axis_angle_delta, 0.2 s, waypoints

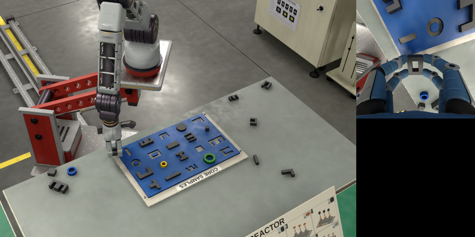R 247 -456 58, 0 0 -100, 36 -93 0, 28, tips 18 -23 146, 18 22 146, -18 22 146, -18 -23 146. Base. Camera 644 -1684 1443, -9 72 -69, 99 13 1

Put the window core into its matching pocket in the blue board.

position: 6.5 1.6 0.0; rotation: 0.04 -0.05 1.00 8.0; gripper: 1.4; thumb: 0.0 1.5 -0.5; index: 0.0 -2.2 -0.9; middle: 0.0 -2.2 -0.8; ring: 0.0 2.1 -0.8
base: 0.0 0.0 0.0
